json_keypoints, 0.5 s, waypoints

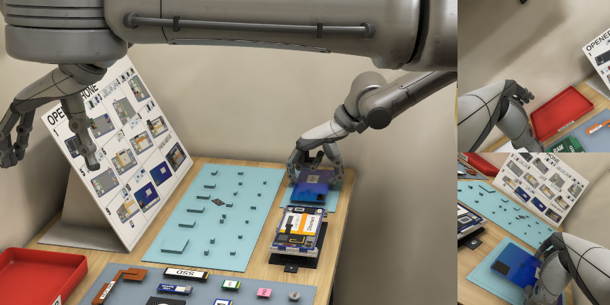R 374 -617 20, 1 4 -100, 100 -5 1, 40, tips 13 14 126, 16 94 132, 6 47 80, -11 43 71. L 672 -26 310, 0 0 -100, -100 0 0, 104, tips 9 10 133, 25 -112 135, 6 -113 135, -11 -113 131. Base. Camera 195 876 736, 22 -89 -39, -97 -23 -2
{"right": {"points": [372.5, -622.0, 140.2, 343.6, -615.4, 20.1, 403.5, -618.2, 20.5], "thumb": [13.4, 14.1, 125.6], "index": [16.1, 93.9, 132.3], "middle": [6.3, 46.6, 80.5], "ring": [-10.6, 43.5, 71.2]}, "left": {"points": [672.5, -25.9, 430.2, 610.5, -25.7, 310.3, 734.2, -25.6, 310.1], "thumb": [8.8, 9.9, 133.1], "index": [24.9, -112.5, 134.8], "middle": [6.5, -112.6, 135.3], "ring": [-11.4, -113.2, 131.3]}, "base": [0.0, 0.0, 0.000]}

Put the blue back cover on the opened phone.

{"right": {"points": [373.2, -621.9, 157.9, 352.6, -615.6, 38.0, 395.0, -617.6, 38.1], "thumb": [13.3, 20.2, 127.6], "index": [17.2, 82.5, 131.3], "middle": [7.3, 46.7, 74.2], "ring": [-10.6, 43.5, 65.5]}, "left": {"points": [673.4, -26.5, 429.7, 611.2, -26.3, 309.9, 734.9, -26.2, 309.6]}, "base": [0.1, 0.0, 0.000]}
